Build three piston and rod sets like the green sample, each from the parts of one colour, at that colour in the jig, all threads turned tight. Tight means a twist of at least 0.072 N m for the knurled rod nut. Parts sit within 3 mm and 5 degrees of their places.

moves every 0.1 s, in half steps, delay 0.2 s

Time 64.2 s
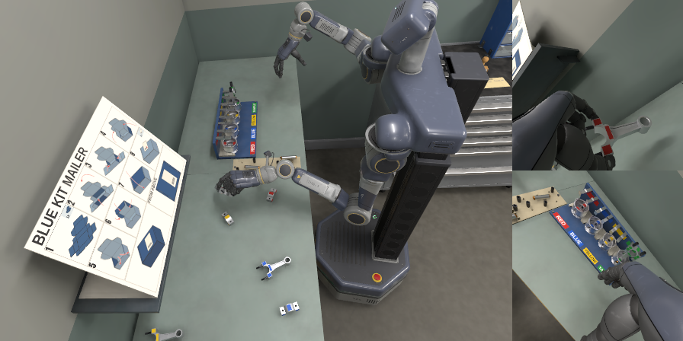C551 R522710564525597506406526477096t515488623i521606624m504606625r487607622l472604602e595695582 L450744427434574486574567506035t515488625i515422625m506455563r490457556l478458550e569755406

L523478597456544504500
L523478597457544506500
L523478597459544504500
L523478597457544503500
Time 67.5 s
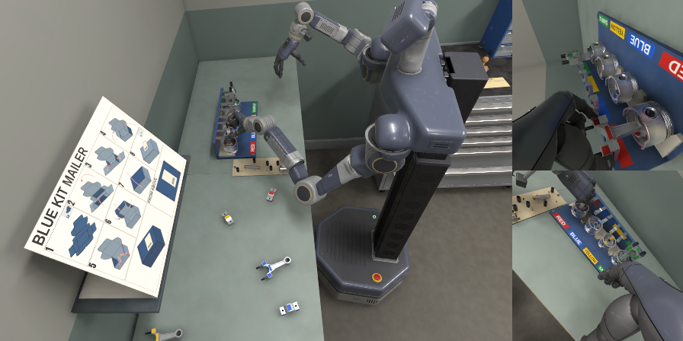C551 R522710564525597506406526477096t515488623i521606624m504606625r487607622l472604602e595695582 L449741504417555501498499400035t514488625i515421625m506455563r490457556l478458550e527736416

hold
Lt501486498i501514498
Lt500501500i500501500
Lt500501500i500498500
Lt500502500i500497500
Lt500503500i500496500
Lt500507500i500492500m500501503r500501502l500501501
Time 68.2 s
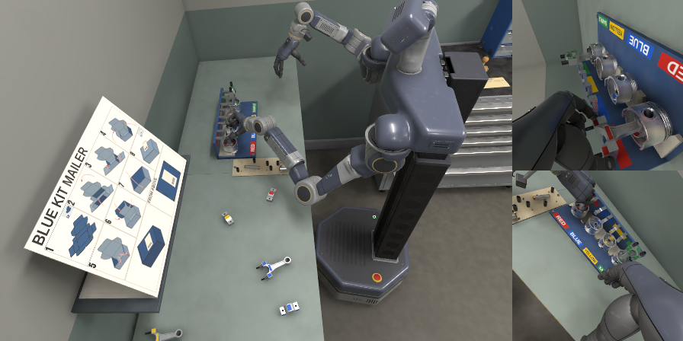C551 R522710564525597506406526477096t515488623i521606624m504606625r487607622l472604602e595695582 L449741504417555501498499400039t515491625i515420625m506455563r490457556l478458550e527736415

Lt500506500i500492500m500501507r500504504l501502505
Lt500503500m500502508r500501505l500502504
Lm500501507r500501503l501502504
Lr500499505l500501504
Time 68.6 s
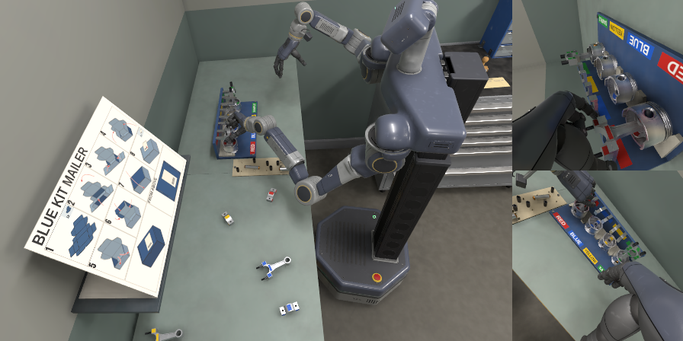C551 R522710564525597506406526477096t515488623i521606624m504606625r487607622l472604602e595695582 L449741504417555501498499400048t514497625i515411626m506456568r490459559l478460553e527736415

Lm500500503
Ll500499503
Lr500500502l501500502
hold
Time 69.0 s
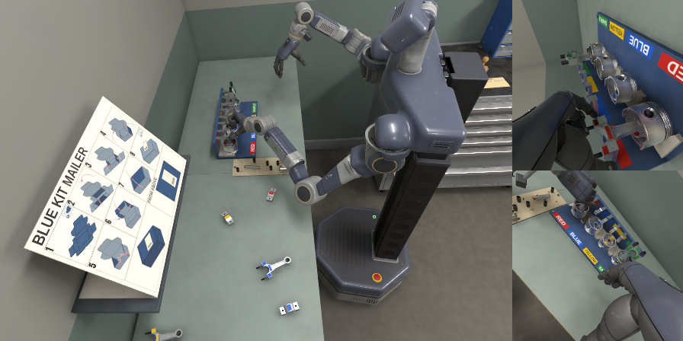C551 R522710564525597506406526477096t515488623i521606624m504606625r487607622l472604602e595695582 L449741504417555501498499400048t514497625i515410625m506457574r490459564l478461558e527736415

Lr500501501
L513492497r500501501
L536476498
L548470479502498496500
L546476444504496486500
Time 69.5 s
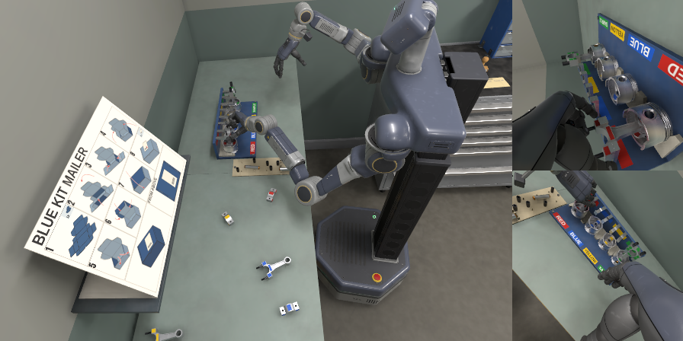C551 R521710564525597506406526477096t515488623i521606624m504606625r487607622l472604602e595695582 L451740504417555501498499400048t514497625i515410625m506457574r490460566l479461559e528736415

L536490407504494478500
L525500385506492473500
L518506375506490471500
L516508372505490469500
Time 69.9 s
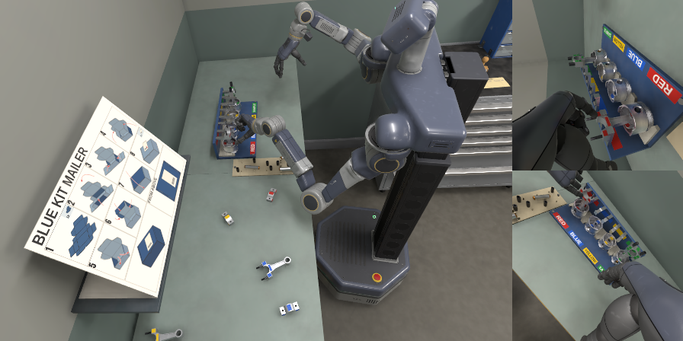C551 R522710564525597506406526477096t515488623i521606624m504606625r487607622l472604602e595695582 L460737490424564500501502400048t514496625i515410625m506457574r490460566l479461559e532740410

L516508372505492469500
L517508374505492469500
L517508374505490469500
L516510372505490469500
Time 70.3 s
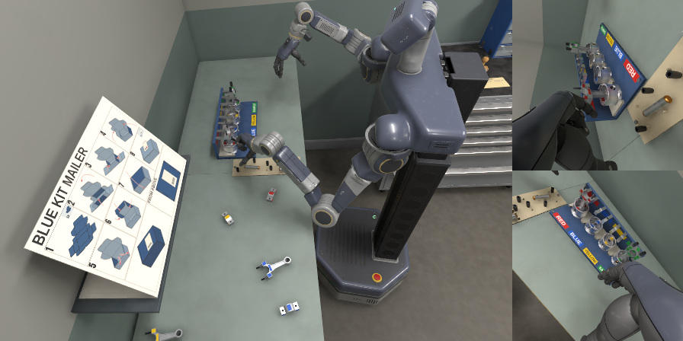C551 R522710564525597506406526477096t515488623i521606624m504606625r487607622l472604602e595695582 L464739463440580499508505400048t514496625i515410625m506457574r490460566l479461559e539745400

L514510371505490469500
L514510371505492469500
L516510372505492469500
L516510372505490469500
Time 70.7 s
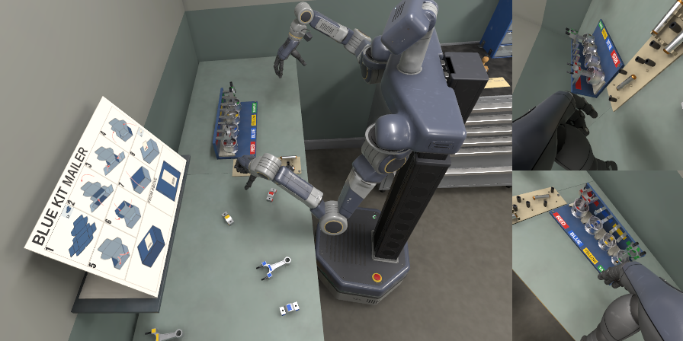C551 R522710564525597506406526477096t515488623i521606624m504606625r487607622l472604602e595695582 L468742436459591499517507402048t514496625i515410625m506457574r490460566l479461559e544746393

L516510372505490469500e493482456
L516508372506490471500e489478451
L516510372506492471500e493472440
L516510375505492469500e498462419
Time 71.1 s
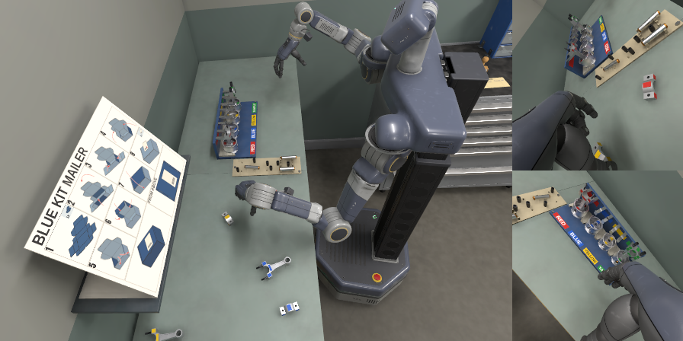C551 R522710564525597506406526477096t515488623i521606624m504606625r487607622l472604602e595695582 L472744409480598501525506403048t514496625i515410625m506457574r490460566l479461559e543744385

L516510375505492469500e506450404
L517512374505492472500e514438400
L518512375505492472500e515428405
L518512378505490472500e510418414
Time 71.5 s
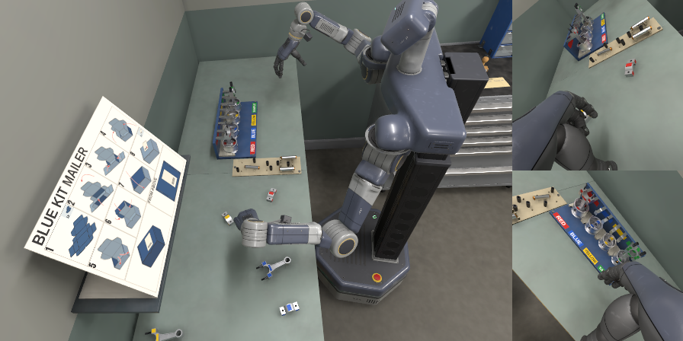C551 R522710564525597506406526477096t515488623i521606624m504606625r487607622l472604602e595695582 L476747382503600505531504405048t514496625i515410625m506457574r490460566l479461559e543736368

L517520400503492476500e506428437
L515532439502494485500e505462469
L512532474e503492492
L506516495
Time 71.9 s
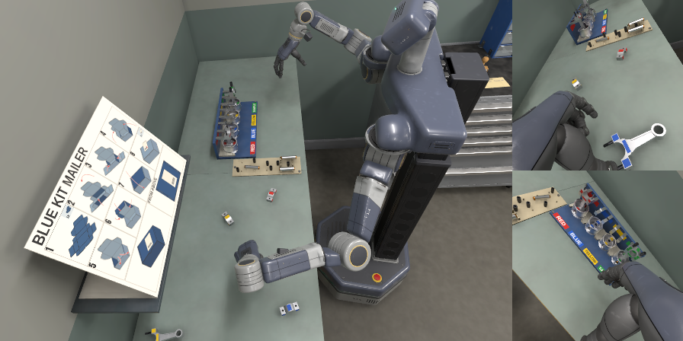C551 R522710564525597506406526477096t515488623i521606624m504606625r487607622l472604602e595695582 L480750360520598509537501407048t514497625i515410625m506457574r490460566l479461559e546720350

hold
hold
hold
hold
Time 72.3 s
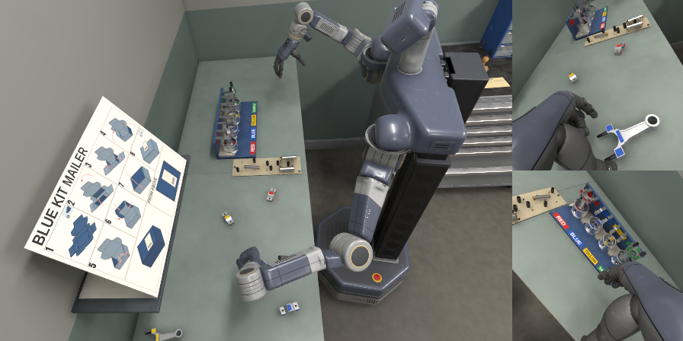C551 R521710564525597506406526477096t515488623i521606624m504606625r487607622l472604602e595695582 L481754356522597510538501408048t514496625i515410625m506457574r490460566l479461559e547719349

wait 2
L501500502
hold
L501498502
hold
L503500500
L507514502499500498500
L511528504
L512536505
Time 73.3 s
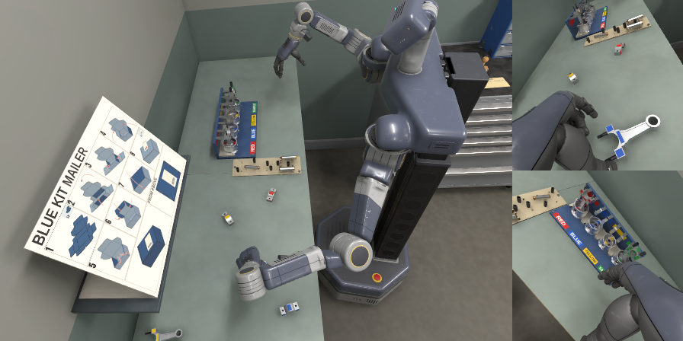C551 R522710564525597506406526477096t515488623i521606624m504606625r487607622l472604602e595695582 L481755357522597510538500408048t514496625i515410625m506457574r490460566l479461559e547719349

L512540505
L510534502
L508526501
L506514500
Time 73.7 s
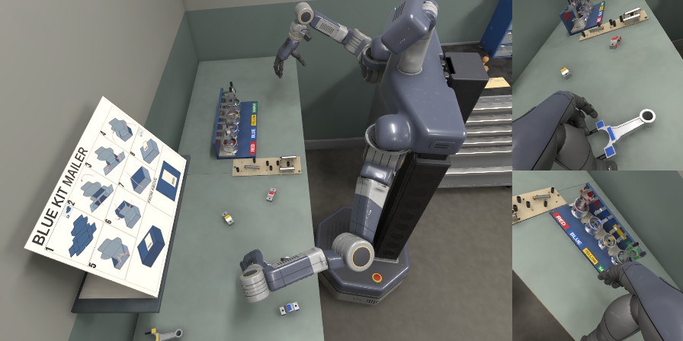C551 R522710564525597506406526477096t515488623i521606624m504606625r487607622l472604602e595695582 L483763358523597509538500408048t514496625i515410625m506457574r490460566l479461559e549723351

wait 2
L501498502
Lt500497500i500504500
Lt500496500
Li500505500
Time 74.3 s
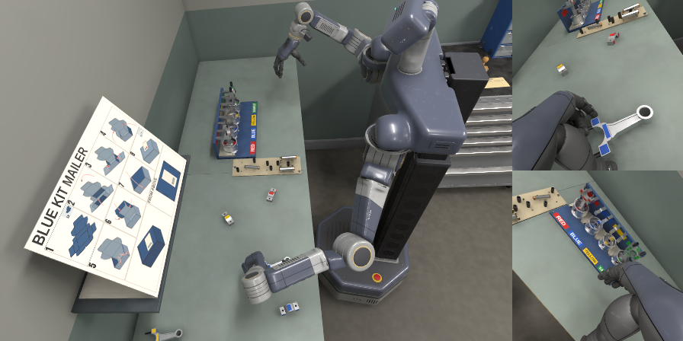C551 R522710564525597506406526477096t515488623i521606624m504606625r487607622l472604602e595695582 L484766358523597509538500408048t514496625i515410625m506457574r490460566l479461559e550725352

Lt500496500i500505500
Lt500496500i500505500
Li500505500
Lt500497500i500505500
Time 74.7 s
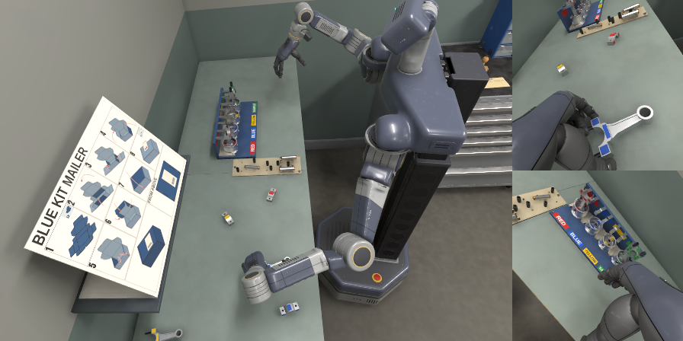C551 R522710564525597506406526477096t515488623i521606624m504606625r487607622l472604602e595695582 L484766358523597509538500408040t514492625i515417625m506457574r490460566l479461559e550725352

Lt500497500i500501500
Lt501496500i501505500
Lt501486499i501514498m500500498r500500498l500499498
Lt502477496i503524495m500500497r500500497l500500497
Lt502474496i503525495m500500497l501500497
Lt502472495i503527494m500500497r500500497l501500497
Lm500500497r500500497
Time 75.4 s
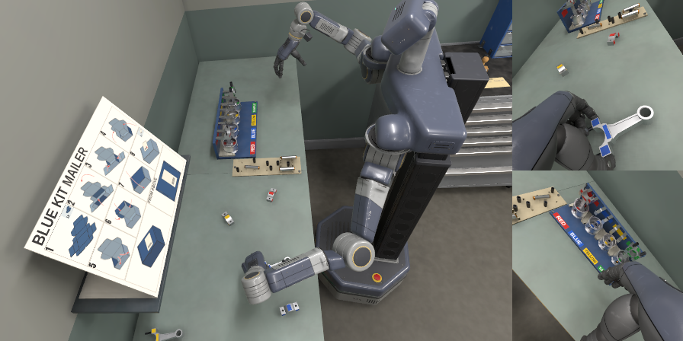C551 R522710564525597506406526477096t515488623i521606624m504606625r487607622l472604602e595695582 L484766358523597509538500408035t515489624i515421625m506457572r490460564l479461558e550725352

Lm500500497l500500498
Lm500500497r500500497l500500498
hold
L503494500m500500497r500499497l500499498
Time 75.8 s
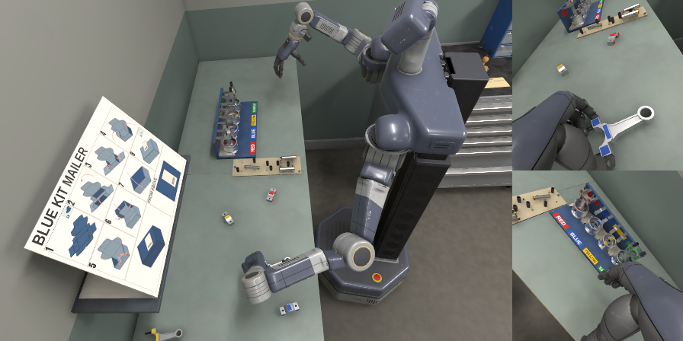C551 R522710564525597506406526477096t515488623i521606624m504606625r487607622l472604602e595695582 L484766358523597509538500408034t515488624i516421625m506457568r490460561l479461555e550725352

L501474502
L501454510500500503500
L498452547498502513500m500499498r499499498l500499499e514510501
L496460583496504522500
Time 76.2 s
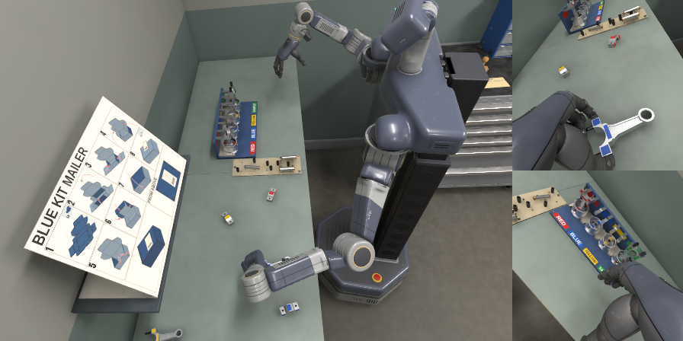C551 R521710564525597506406526477096t515488623i521606624m504606625r487607622l472604602e595695582 L484762358523597509538500408034t515488624i516421625m506457565r491459558l479460552e550724351

L495468610495506528500
L493472620495506531500m500499499r500498499l500499499
L492476621495508531500
L493478620495508531500e509532535
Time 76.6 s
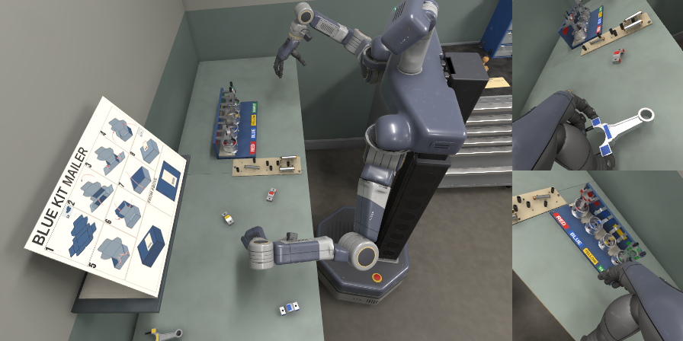C551 R522710564525597506406526477096t515488623i521606624m504606625r487607622l472604602e595695582 L482754377506600505535503406035t515488624i516421625m506456564r490458556l478459551e554730355

L493478620495506531500e505528533
L495476619496506532500e499526535
L494478617495506534500e493522535
L492478619494506532500
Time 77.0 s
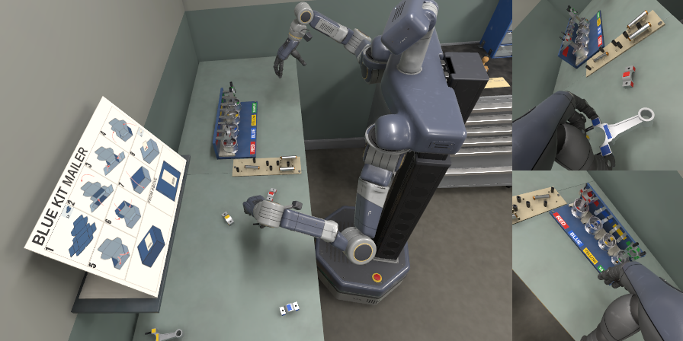C551 R522710564525597506406526477096t515488623i521606624m504606625r487607622l472604602e595695582 L479749403483598501529506405035t515488624i516421625m506455563r490457556l478458551e556738363

L493478620495508531500
L495480619496508532500
L494480617496506532500
L494480617495506531500
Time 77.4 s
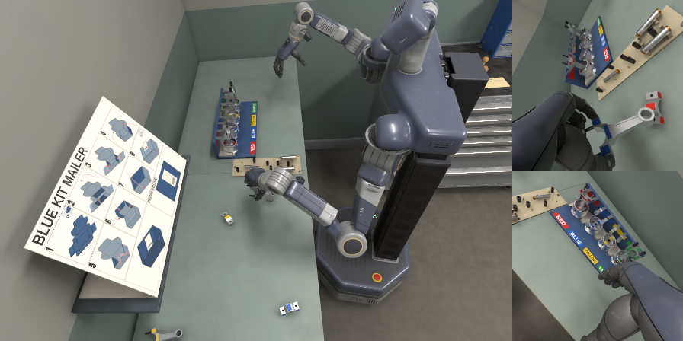C551 R522710564525597506406526477096t515488623i521606624m504606625r487607622l472604602e595695582 L476745430460591498522508403035t515488624i516421625m506455563r490457556l478458551e553742370

L494480617494508532500
L491480617495508534500e448490538
L491482617495506534500e445486543
L492482616494506532500
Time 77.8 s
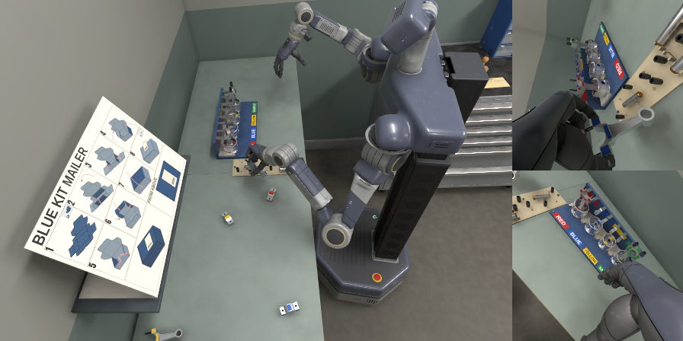C551 R522710564525597506406526477096t515488623i521606624m504606625r487607622l472604602e595695582 L474740456439579497515508401035t515488624i516421625m506455563r490457556l478458551e545743378

L489480616494506532500
L489482616495506534500
L489482616495508534500
L488482614494508532500
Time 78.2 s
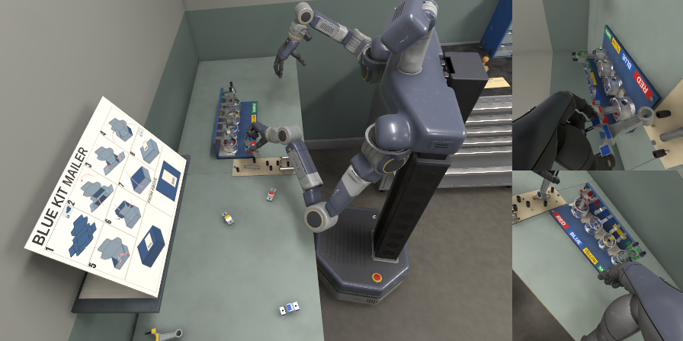C551 R522710564525597506406526477096t515488623i521606624m504606625r487607622l472604602e595695582 L471736479424565497510506401035t515488624i516421625m506455563r490457556l478458551e533739390

L485482614494506532500
L485482614496506532500
L483484611495506531500e475460583
L475484599494506529500
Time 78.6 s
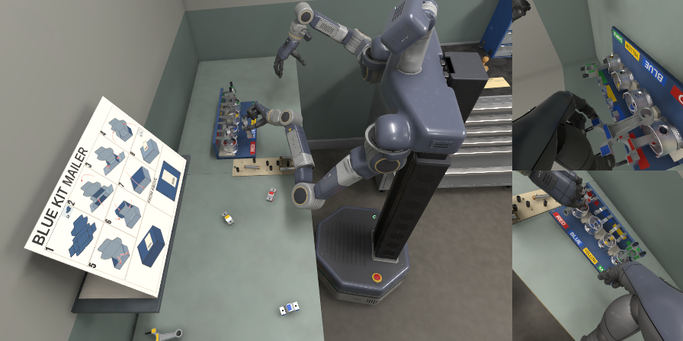C551 R522710564525597506406526477096t515488623i521606624m504606625r487607622l472604602e595695582 L468731509409542500502503400035t515488624i516421625m506455563r490457556l478458551e524734408

L455490564496504520500
L437498526499500508500
L429502501
L434506494
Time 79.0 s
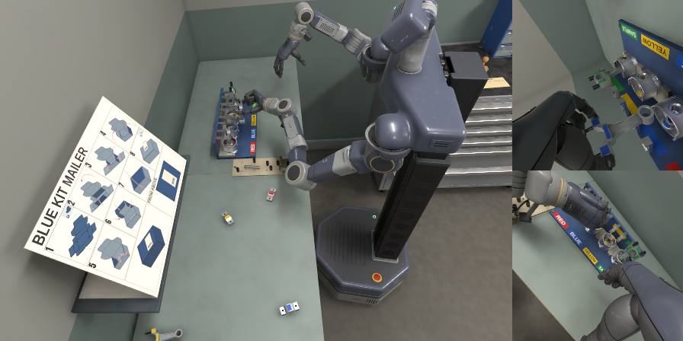C551 R522710564525597506406526477096t515488623i521606624m504606625r487607622l472604602e595695582 L461728528403526502498500400035t515488624i516421625m506455563r490457556l478458551e520726424

L457520493
L482528495
L497522497
L500506497
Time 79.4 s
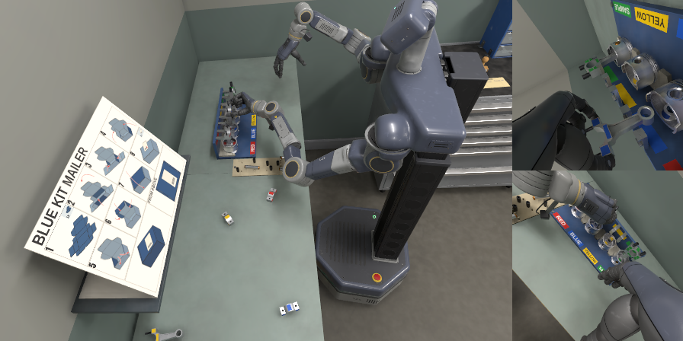C551 R521710564525597506406526477096t515488623i521606624m504606625r487607622l472604602e595695582 L450731528403525502498500400035t515488624i516421625m506455563r490457556l478458551e518722426

hold
Lt503473495
hold
hold
L502496496
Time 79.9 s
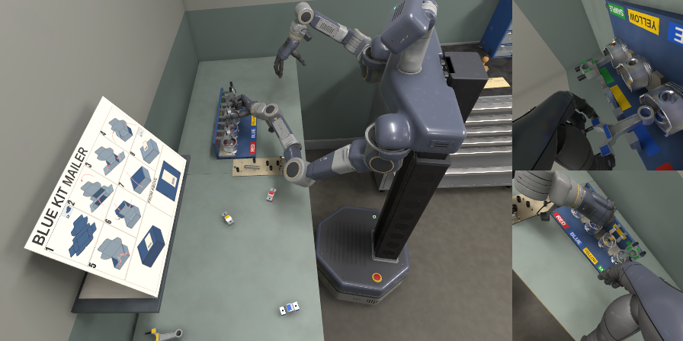C551 R522710564525597506406526477096t515488623i521606624m504606625r487607622l472604602e595695582 L450733528403525502498500400035t515488624i516421625m506455563r490457556l478458551e519723426

L502496493
hold
hold
hold
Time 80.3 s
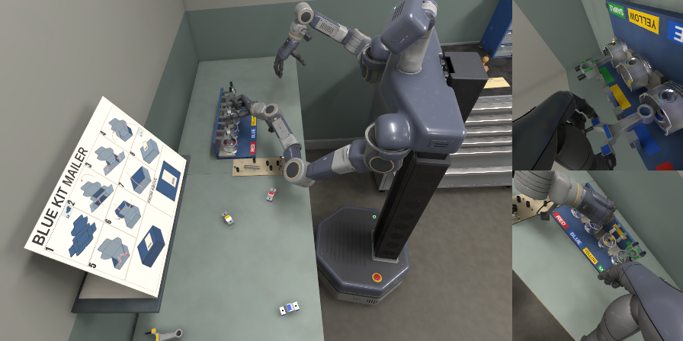C551 R522710564525597506406526477096t515488623i521606624m504606625r487607622l472604602e595695582 L450733528403525502498500400035t516488624i516421625m506455563r490457556l478458551e519723426

L502506499497502503500
L500514497495502504500
L500522497
L503524497
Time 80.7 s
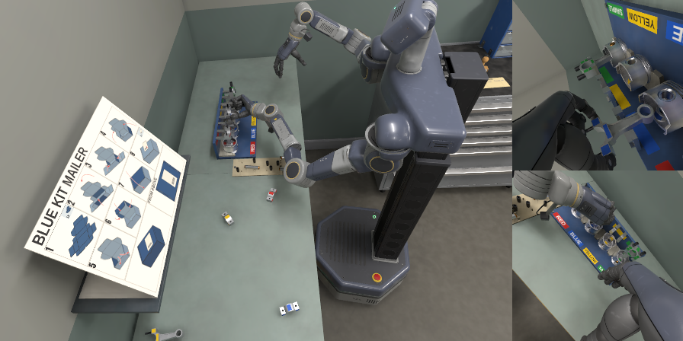C551 R522710564525597506406526477096t515488623i521606624m504606625r487607622l472604602e595695582 L449734528403524502498499400035t516488624i516421625m506455563r490457556l478458551e519724426

L503520497
L503514497
L500512497
L500510497t500473495
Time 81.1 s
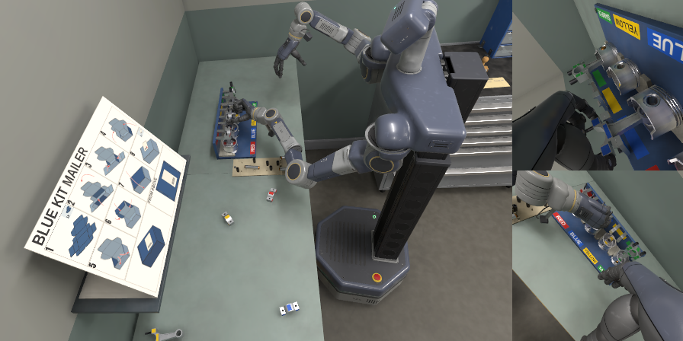C551 R522710564525597506406526477096t515488623i521606624m504606625r487607622l472604602e595695582 L449739528403524502498498400035t516488624i516421625m506455563r490457556l478458551e521725426

hold
hold
L503498497
hold
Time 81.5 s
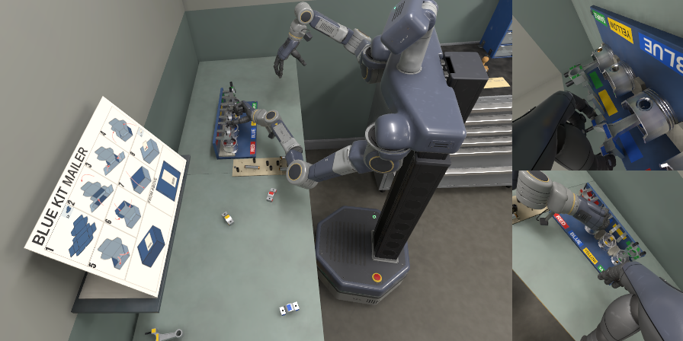C551 R522710564525597506406526477096t515488623i521606624m504606625r487607622l472604602e595695582 L449741528403524502498498400035t516488624i516421625m506455563r490457556l478458551e521726426

Lt501479497i502520496
Lt500493500i500507500
Lt500501500i500499500
L500498497t500502500i500498500
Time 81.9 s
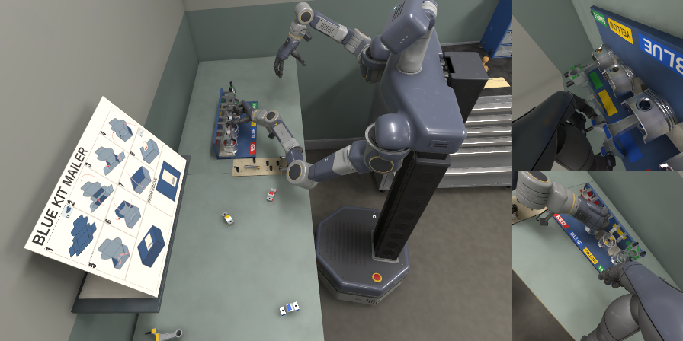C551 R522710564525597506406526477096t515488623i521606624m504606625r487607622l472604602e595695582 L449741528403524502498498400035t516488624i516421625m506455563r490457556l478458551e521726426

Lt500503500i500497500
Lt500504500i500496500
Lt500507500i500492500m500501505r500502504l500502504
Lt500505500m500500506r500501504l500501503
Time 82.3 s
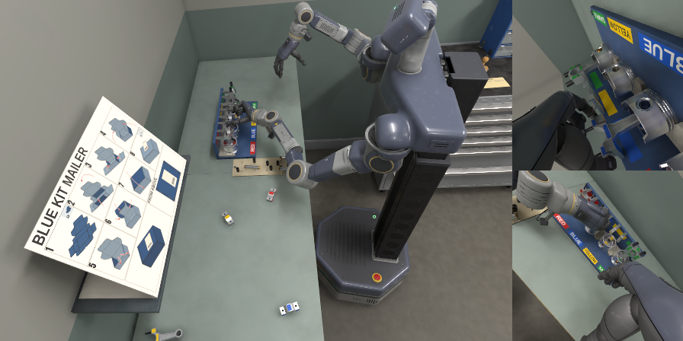C551 R522710564525597506406526477096t515488623i521606624m504606625r487607622l472604602e595695582 L449741528403524502498498400040t516491625i515418625m506455563r490457556l478458551e521726426

Lm500500506r500502507l501502506
Lm500500506r500500504
Lt499500500m500501505r500500504l500500503
Lm500501504r500500502l500500502
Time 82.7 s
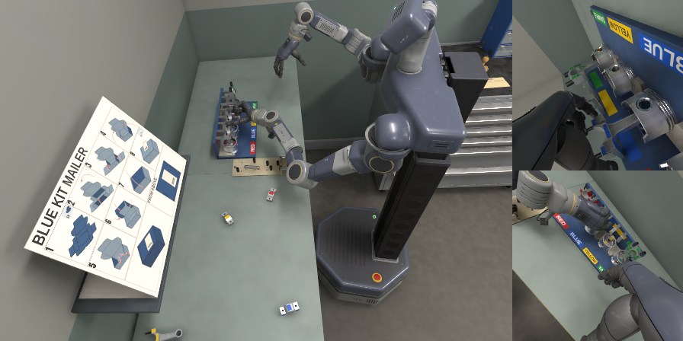C551 R522710564525597506406526477096t515488623i521606624m504606625r487607622l472604602e595695582 L449741528403524502498498400049t516497625i515411625m506455569r490459561l478460556e521726426

Lr500500502l500500502
Ll501501502
Lr500501501
L506498498r500501501
L521494497r500501501
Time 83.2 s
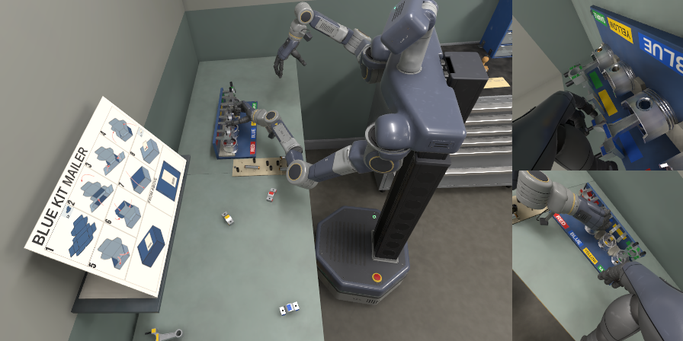C551 R522710564525597506406526477096t515488623i521606624m504606625r487607622l472604602e595695582 L449741528403524502498498400048t515497625i515411625m506457574r490459565l478461559e521726426

L540488497
L547486496e502506490
L546488497
L529492496
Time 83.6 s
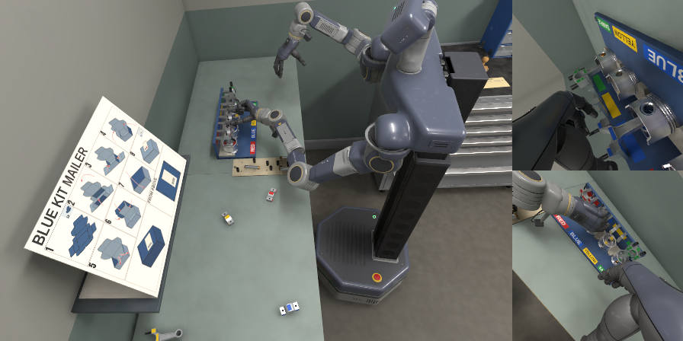C551 R522710564525597506406526477096t515488623i521606624m504606625r487607622l472604602e595695582 L455740528403523502497498400048t515497625i515411625m506457574r490460566l479461560e522728425

hold
hold
hold
L500500460500498497500t500497500i499504500
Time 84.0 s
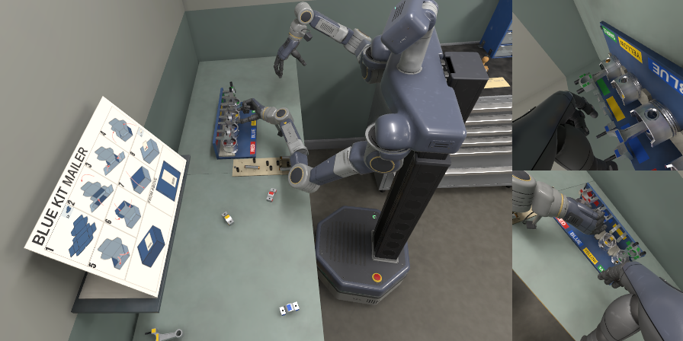C551 R522710564525597506406526477096t515488623i521606624m504606625r487607622l472604602e595695582 L460739527403524502498498400048t515497625i515411625m506457574r490460566l479461560e523729424

L498502419502494493500t500489500i499512500
L494504393504492489500i500512500
L494504386504490489500t500490500i500512500
L495506382502490490500t500491500i500511500e527528418
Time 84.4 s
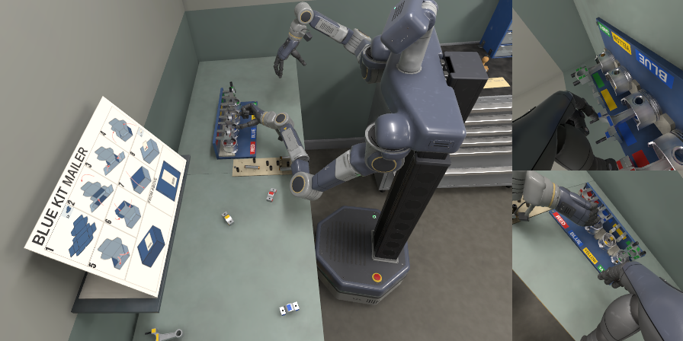C551 R522710564525597506406526477096t515488623i521606624m504606625r487607622l472604602e595695582 L459740516404527499500499400038t515491625i515418625m506457574r490460566l479461560e524732417

L494506381502490490500t500491500i500505500e531524417
L493506379502490487500t500491500i500505500e539520420
L494506378502490487500t501498499i501506499e545516424
L494506378504490489500t501489497i502517496m500500498r500500498l500500498e547512427
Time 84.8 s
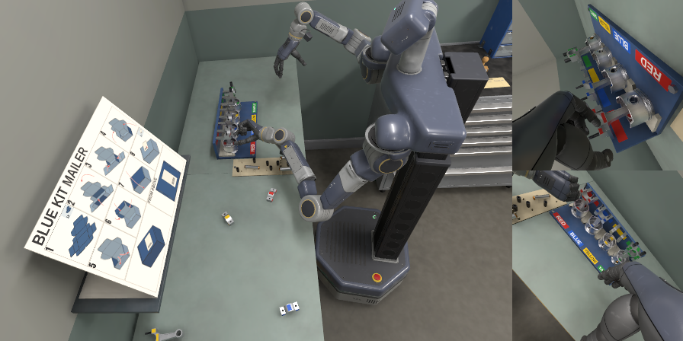C551 R522710564525597506406526477096t515488623i521606624m504606625r487607622l472604602e595695582 L458741494406534494506501400023t515481625i515429626m506457574r490460566l479461560e530738398

L494506378504488489500t500496499i500504499m499500500r499500500l500499500e547508429
L494506378502488487500t501488498i501508498m500500498r500500498l500500499
L494508378502490487500t500503501i499494502m500500501r500500501l500500501
L491508378502490487500i499493502m500500501
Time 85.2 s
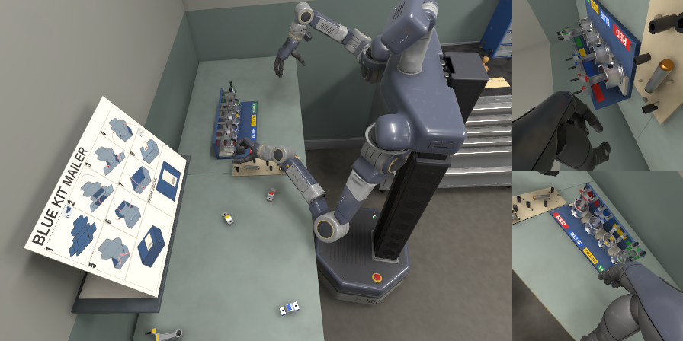C551 R522710564525597506406526477096t515488623i521606624m504606625r487607622l472604602e595695582 L456743464410543488515503401009t515471623i516439624m506457573r490460565l479461559e541741382

L491506378502490487500t499506502
L494506378504490489500
L494508378504490489500
L493506379502490487500
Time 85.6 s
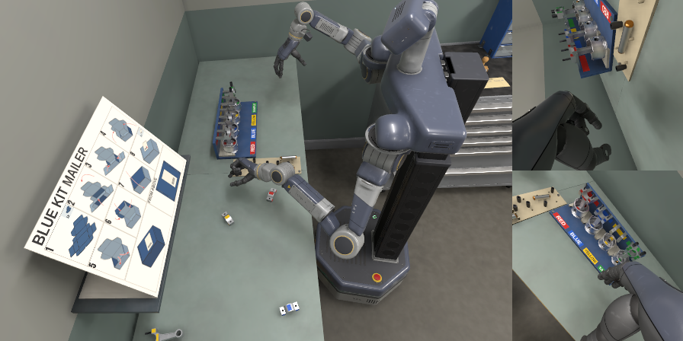C551 R522710564525597506406526477096t515488623i521606624m504606625r487607622l472604602e595695582 L454745437416551483522503402014t515474624i515433625m506456574r490460566l478461559e550739367

L493506379502488487500
L494508381504488489500
L494508381504490489500
L493506379502490487500
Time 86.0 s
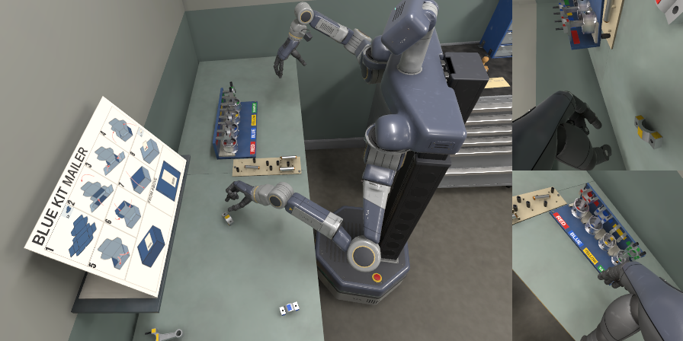C551 R522710564525597506406526477096t515488623i521606624m504606625r487607622l472604602e595695582 L453747411422558477530503405015t515474625i515432626m506456574r490460566l478461559e558729352

L494506381502490487500
L494506381504490489500
L494506381505490488500
L494506381505490488500
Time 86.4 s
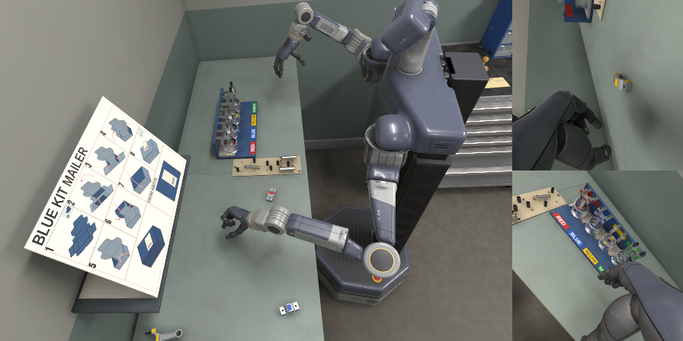C551 R522710564525597506406526477096t515488623i521606624m504606625r487607622l472604602e595695582 L451749384429565473537502407015t515474625i515432626m506456574r490460566l478461559e564715340

L492506382504490489500
L492506385502492490500e496496498
L495506388502492490500e487492498
L496504398502492490500e482492500
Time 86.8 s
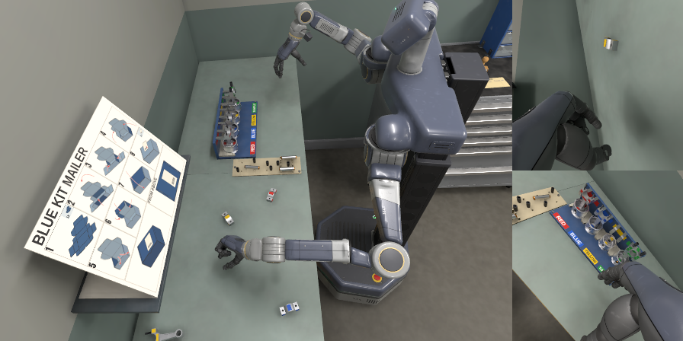C551 R522710564525597506406526477096t515488623i521606624m504606625r487607622l472604602e595695582 L449751358437572470544501410015t515474625i515432626m506456574r490460566l478461559e567709337

L496502413503492492500e477492501
L499500448
L501500483499498498500
hold
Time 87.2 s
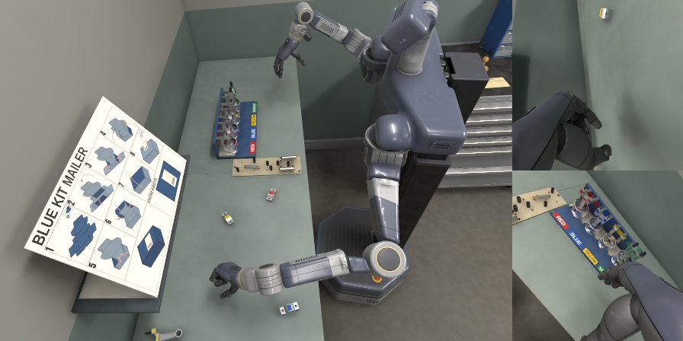C551 R521710564525597506406526477096t515488623i521606624m504606625r487607622l472604602e595695582 L448752337444577469549500413015t515474625i515432626m506456574r490460566l478461559e564708337

hold
hold
hold
hold
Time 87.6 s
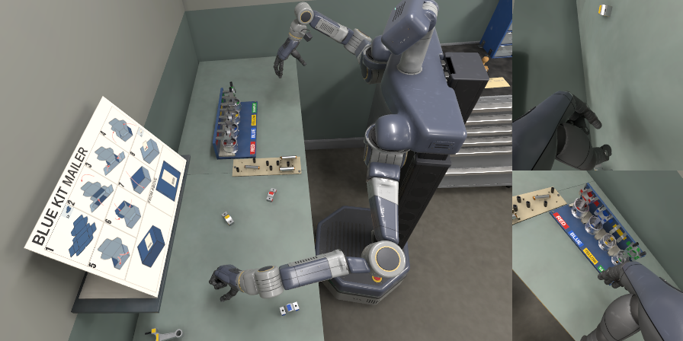C551 R522710564525597506406526477096t515488623i521606624m504606625r487607622l472604602e595695582 L448752336444577468549499413015t515474625i515432626m506456574r490460566l478461559e563708337

L503500503
hold
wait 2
B499503498
B497514492
